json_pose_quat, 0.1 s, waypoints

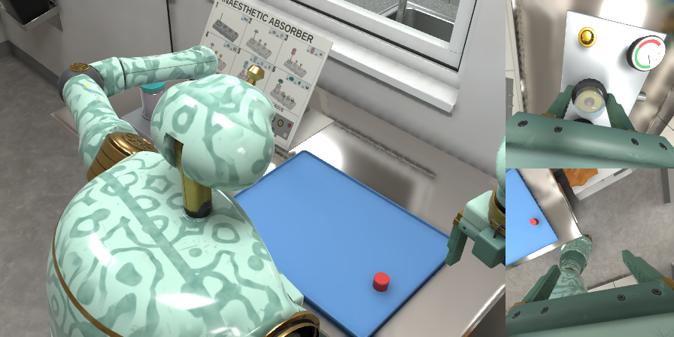R 331 -280 361, 0 0 -100, -5 -100 0, 110. L 395 547 65, 0 0 -100, -99 -12 0, 57. Base. Camera -208 -497 993, 44 61 -66, 81 -58 0
{"right": {"position": [0.331, -0.280, 0.361], "rotation": [0.001, 1.000, -0.024, 0.000], "gripper": 0.110}, "left": {"position": [0.395, 0.547, 0.065], "rotation": [0.000, -0.749, 0.663, -0.003], "gripper": 0.057}, "base": [0.000, 0.000, 0.000]}

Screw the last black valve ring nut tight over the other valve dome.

{"right": {"position": [0.331, -0.279, 0.361], "rotation": [-0.002, 1.000, -0.016, -0.001]}, "left": {"position": [0.395, 0.549, 0.064], "rotation": [-0.001, -0.577, 0.817, 0.002], "gripper": 0.045}}
